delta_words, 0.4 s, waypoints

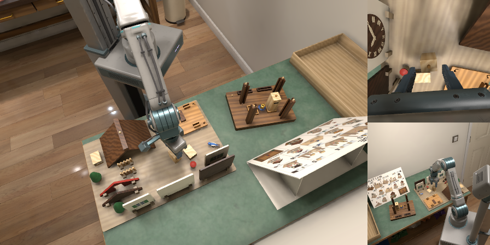R -81 744 312, 1 100 0, -65 0 76, 54. Base. Camera 841, -5 87 49, 100 6 0

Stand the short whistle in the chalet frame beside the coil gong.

R down 32 B500500500
